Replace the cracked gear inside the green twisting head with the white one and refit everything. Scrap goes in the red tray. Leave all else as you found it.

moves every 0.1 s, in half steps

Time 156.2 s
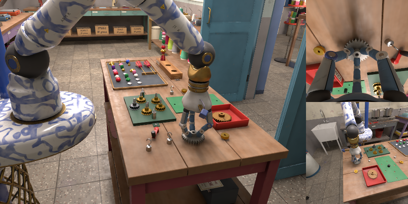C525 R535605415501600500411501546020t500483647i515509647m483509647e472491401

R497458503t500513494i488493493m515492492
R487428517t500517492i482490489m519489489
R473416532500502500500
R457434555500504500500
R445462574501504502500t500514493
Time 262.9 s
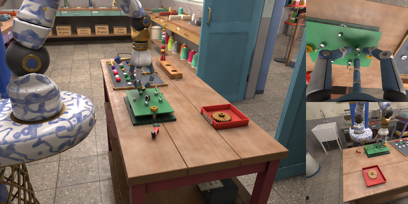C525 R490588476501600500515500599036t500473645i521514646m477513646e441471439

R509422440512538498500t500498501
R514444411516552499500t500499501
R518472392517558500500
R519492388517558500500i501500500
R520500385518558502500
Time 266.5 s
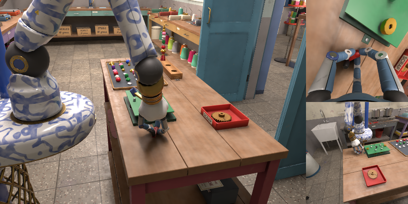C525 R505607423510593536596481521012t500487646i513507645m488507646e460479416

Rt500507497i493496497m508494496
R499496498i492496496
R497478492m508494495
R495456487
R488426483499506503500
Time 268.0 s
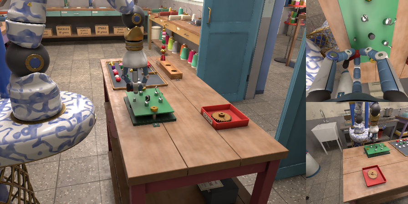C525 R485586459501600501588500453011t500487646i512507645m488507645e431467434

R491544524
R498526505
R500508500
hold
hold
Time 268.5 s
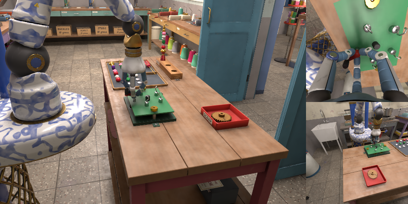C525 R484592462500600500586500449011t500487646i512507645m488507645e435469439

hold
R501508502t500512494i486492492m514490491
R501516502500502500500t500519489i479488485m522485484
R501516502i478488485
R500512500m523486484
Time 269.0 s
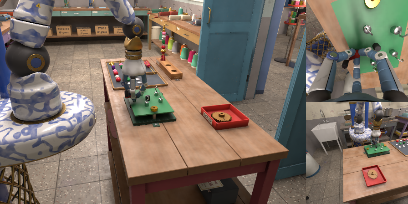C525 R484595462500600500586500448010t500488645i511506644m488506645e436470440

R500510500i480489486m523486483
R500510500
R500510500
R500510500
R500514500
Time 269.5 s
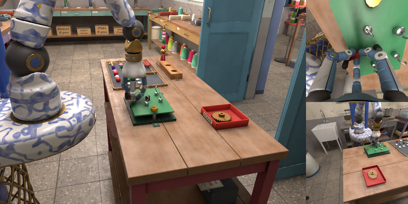C525 R484597462500600500585500448009t500488645i511506644m488506645e438471441

R500516500
R499516498i481488487m523487484
R499518498
hold
Ri479488486m524488484
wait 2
R500510500
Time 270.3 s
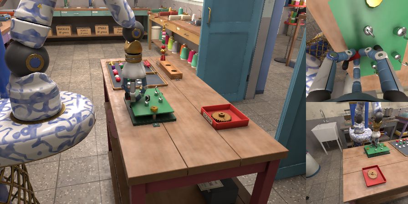C525 R484598462500600500586500448009t500488645i511506643m488506644e438471442

R500502500
R500496500
R500492500
R500492500
hold
hold
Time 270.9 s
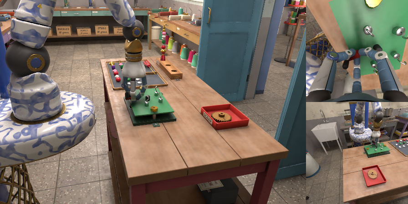C525 R484597462500600500586500448009t500488645i511506644m488507645e438471441

R500498500t500509495i489494494m513492493
R500500500t500501500i499500500m501500500
Rt500499500i501500500m499500500
Rt500499500i501501500m499501500
R499498498t500498499i501501499m499501499
R499494498t500498499i502501499m498501499
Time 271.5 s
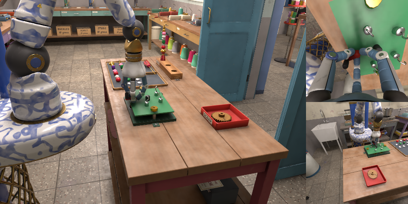C525 R484597462500600500586500448015t500485646i513508645m486508646e438471441

R500480500t500491500i507504501m493504500
R500460500t500491501i508505502
R500438500
R498420501i503502501
R493410498m499501501
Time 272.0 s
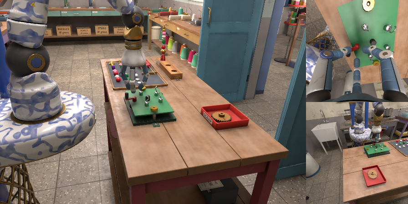C525 R484586462500600500585500448032t500476646i521512646m479512646e430467434

R484410497
R468420492
R454434488
R453458486
R460482488
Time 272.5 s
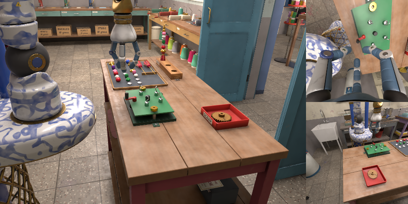C525 R475564460501600500585500448033t500475646i521512646m478512647e416464419

R479496494
hold
R498500501
hold
R500500500500498500500
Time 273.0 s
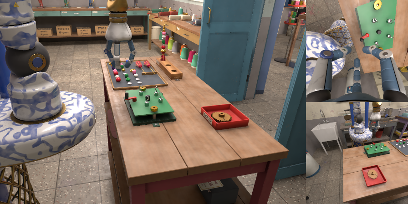C525 R472564459500600500585500448033t500475646i521512646m478512647e414463416

hold
hold
hold
hold
hold
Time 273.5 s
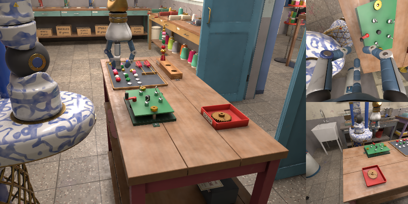C525 R472564459500600500586500449033t500475646i521512646m478512647e414463417

hold
hold
hold
hold
hold
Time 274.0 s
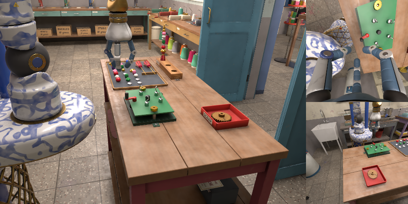C525 R472564459500600500586500449033t500475646i521512646m478512647e414463417

done
